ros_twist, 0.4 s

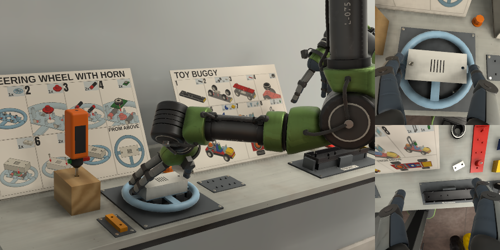R 618 -139 193, 14 5 -99, 30 -95 0, 126, tips 0 -75 146, 12 74 147, -12 74 147. L 381 398 53, 55 16 -82, 28 -96 0, 126, tips 0 74 145, 12 -73 147, -12 -73 147. Base. Camera -691 721 524, 90 -32 -28, -31 -95 7

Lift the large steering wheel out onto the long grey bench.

right_twist: {linear: {x: 0.000, y: 0.000, z: 0.000}, angular: {x: 0.00, y: 0.00, z: 0.00}}
right_gripper: {position: 0.126}
right_thumb: {thumb_x: 0.000, thumb_y: 0.000, thumb_z: 0.000}
right_index: {index_x: 0.000, index_y: 0.000, index_z: 0.000}
right_middle: {middle_x: 0.000, middle_y: 0.000, middle_z: 0.000}
left_twist: {linear: {x: -0.001, y: 0.003, z: -0.008}, angular: {x: 0.00, y: 0.00, z: 0.00}}
left_gripper: {position: 0.126}
left_thumb: {thumb_x: 0.000, thumb_y: 0.000, thumb_z: 0.000}
left_index: {index_x: 0.000, index_y: 0.000, index_z: 0.000}
left_middle: {middle_x: 0.000, middle_y: 0.000, middle_z: 0.000}
cmd_vel: {linear: {x: 0.000, y: 0.000}, angular: {z: 0.000}}
